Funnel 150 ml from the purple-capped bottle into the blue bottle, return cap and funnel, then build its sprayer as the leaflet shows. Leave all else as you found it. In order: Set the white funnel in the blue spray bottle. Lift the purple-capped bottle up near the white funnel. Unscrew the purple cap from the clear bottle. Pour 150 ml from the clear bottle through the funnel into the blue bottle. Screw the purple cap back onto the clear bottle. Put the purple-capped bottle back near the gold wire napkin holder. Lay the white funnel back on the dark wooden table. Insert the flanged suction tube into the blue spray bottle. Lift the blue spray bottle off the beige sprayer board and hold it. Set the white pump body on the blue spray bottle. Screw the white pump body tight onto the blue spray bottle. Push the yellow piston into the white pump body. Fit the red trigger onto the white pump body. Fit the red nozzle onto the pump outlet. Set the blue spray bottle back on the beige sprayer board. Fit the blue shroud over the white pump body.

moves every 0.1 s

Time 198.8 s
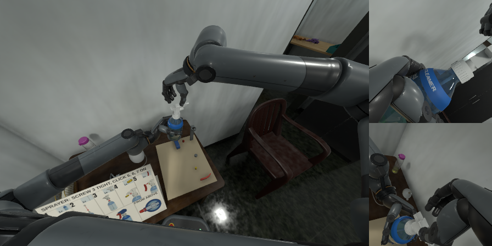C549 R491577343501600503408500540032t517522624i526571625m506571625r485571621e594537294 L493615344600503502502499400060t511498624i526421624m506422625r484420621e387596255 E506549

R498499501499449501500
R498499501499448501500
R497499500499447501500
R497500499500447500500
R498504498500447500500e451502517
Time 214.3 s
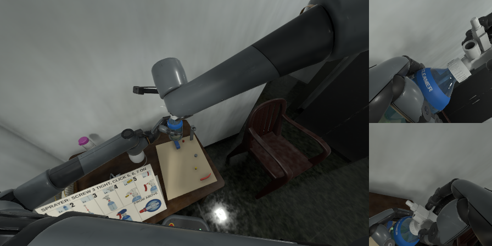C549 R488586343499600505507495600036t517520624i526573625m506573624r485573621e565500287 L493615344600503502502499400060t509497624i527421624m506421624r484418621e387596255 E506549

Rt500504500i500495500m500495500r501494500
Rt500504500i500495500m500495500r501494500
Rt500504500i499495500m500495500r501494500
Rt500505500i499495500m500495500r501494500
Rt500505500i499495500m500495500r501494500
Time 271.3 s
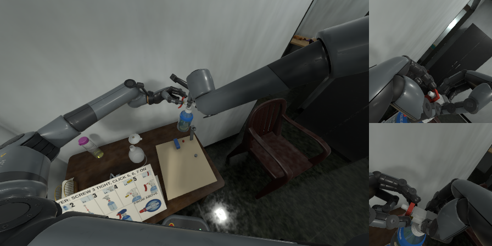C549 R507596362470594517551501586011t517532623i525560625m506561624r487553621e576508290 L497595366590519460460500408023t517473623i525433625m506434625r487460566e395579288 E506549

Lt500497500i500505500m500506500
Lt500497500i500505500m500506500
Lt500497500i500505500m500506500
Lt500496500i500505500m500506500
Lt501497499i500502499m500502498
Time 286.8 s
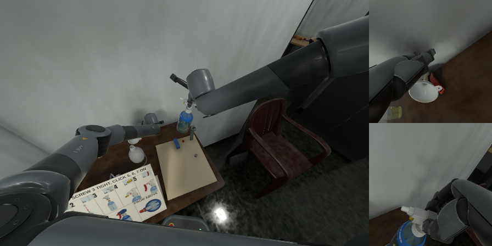C549 R507596362470594517551501586011t515534623i525560625m506563625r487554621e576508290 L424686378479592468570492429028t563401576i533362602m506350605r479363604e425588303 E506549

Lt495502505i499504505m500522514r501505503
Lt491511513i498513511m500579516r505552518
Lt481516516i497525517m500606480r508594494
Lt476516513m500583444r507589455
Lt483511507r504552444
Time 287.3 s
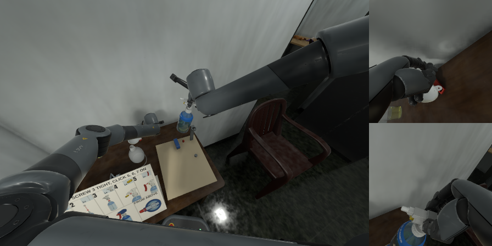C549 R507596362470594517551501586011t515534623i525560625m506563625r487554621e576508290 L424686378479592468570492429000t543417594i530385619m506460581r487460586e425588303 E506549

Lt490505501i499507503
Lt496504501m500499493
Lm500500498r500500494
L498501499r500499495
L495504498t499501500
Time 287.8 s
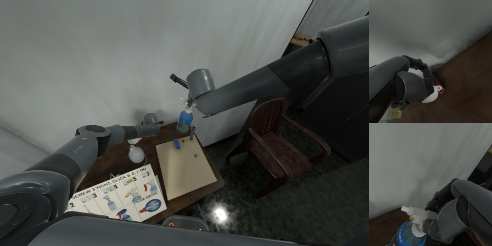C549 R507596362470594517551501586011t515534623i525560625m506563625r487554621e576508290 L424686378479592468570492429000t536422595i530390621m506460565r487463560e425588303 E506549

L492508495
L489511493
L487512492
L489512494
L492510495
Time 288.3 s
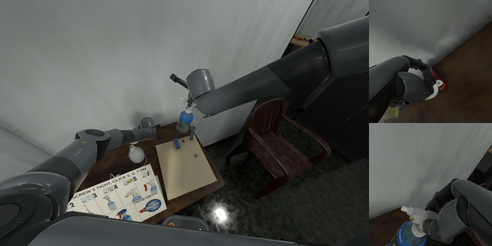C549 R507596362470594517551501586011t515534623i525560625m506563625r487554621e576508290 L418692374479592468570491429000t535422594i530390621m506460565r487462560e424591301 E506549

L495508497
L497506498
L498506498
L498506498
L498505498
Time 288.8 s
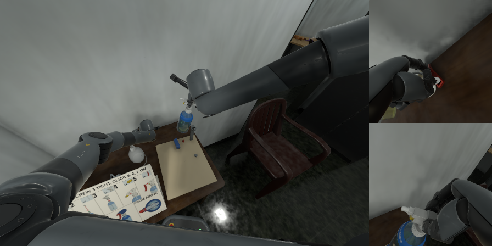C549 R507596362470594517551501586011t515534623i525560625m506563625r487554621e576508290 L416696374479592468570492429000t535422594i530390621m506460565r487462560e425594300 E506549

hold
L499502498
L499502499
hold
hold
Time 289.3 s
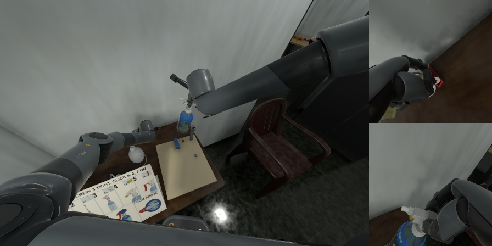C549 R507596362470594517551501586011t515534623i525560625m506563625r487554621e576508290 L416696374478593469570492429000t535422594i530390620m506460565r487462560e425594300 E506549

L501502499
L503502500e504498502
L506502501500500498500
L508502502
L509501501500500498500i500502501
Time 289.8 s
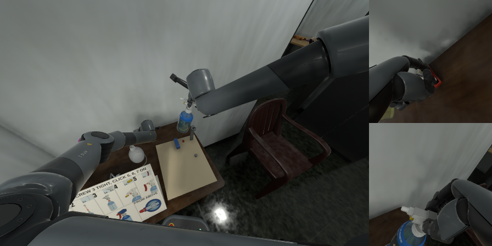C549 R507595362470594517551501586011t515534623i525560625m506563625r487554621e576508290 L418696374479593470570492429000t535422594i530388620m506460565r487462560e426593301 E506549

L511501501500500498500
L512500501501499497500i500503502
L514500501502499497500i500502501
L514499501503500497500i500501500
L516500500504500496500i500500499
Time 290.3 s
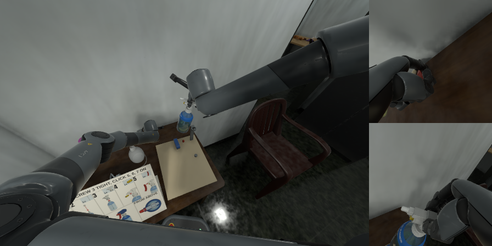C549 R507595362470594517551501586011t515534623i525560625m506563625r487554621e576508290 L426697375484595473570491429000t535422594i529391621m506460565r487462560e427593301 E506549

L515500500505499496500i500499499
L516500499504499495500
L516500499504500495500
L516500499504500496500
L516501499504499496500
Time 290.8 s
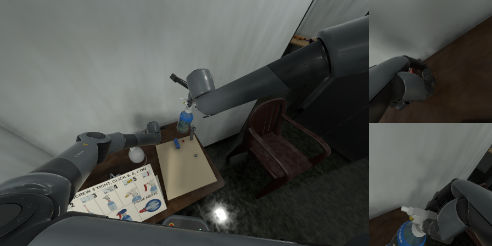C549 R507595362470594517551501586011t515534623i525560625m506563625r487554621e576508290 L435697375492598481570491429000t535422594i529390620m506460565r487462560e424593300 E506549

L516500499504499496500e498498500
L516500499504500495500e497498500
L516500500504500495500e498499499
L515501499504499496500
L516501499504499496500
